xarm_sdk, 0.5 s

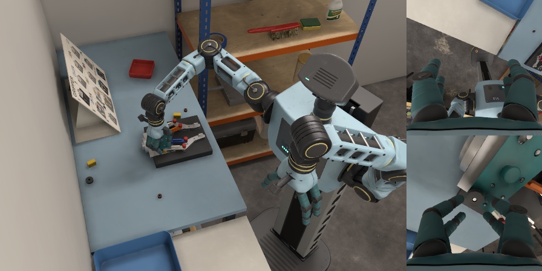R 359 -462 88, -2 8 -100, -96 -26 0, 34, tips 18 -25 131, 19 25 131, -19 25 131, -19 -25 131. L 412 166 533, 0 0 -100, 0 -100 0, 112, tips 19 66 131, 19 -66 131, -19 -66 131, -19 66 131. Base. Camera 927 424 1375, -43 -48 -76, -76 65 2
right.set_servo_cartesian([358.9, -461.8, 87.9, -179.7, 4.7, -74.8])
right.set_gripper_position(259)
right.move_thumb(18.4, -24.9, 130.9)
right.move_index(18.6, 25.4, 131.2)
right.move_middle(-18.6, 24.8, 131.1)
right.move_ring(-18.6, -24.7, 130.8)
left.set_servo_cartesian([411.8, 166.2, 532.5, -180.0, 0.1, 0.1])
left.set_gripper_position(850)
left.move_thumb(18.6, 66.1, 131.0)
left.move_index(18.6, -66.1, 131.0)
left.move_middle(-18.6, -66.1, 131.0)
left.move_ring(-18.6, 66.1, 131.0)
base.move(0.0, 0.0, 0.0)

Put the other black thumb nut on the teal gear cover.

right.set_servo_cartesian([359.3, -462.2, 131.5, -179.7, 4.7, -74.8])
right.set_gripper_position(258)
right.move_thumb(18.2, -24.3, 131.1)
right.move_index(18.6, 24.7, 131.2)
right.move_middle(-18.6, 25.7, 131.1)
right.move_ring(-18.6, -25.1, 130.8)
left.set_servo_cartesian([411.7, 166.6, 532.5, -179.9, 0.0, 0.1])
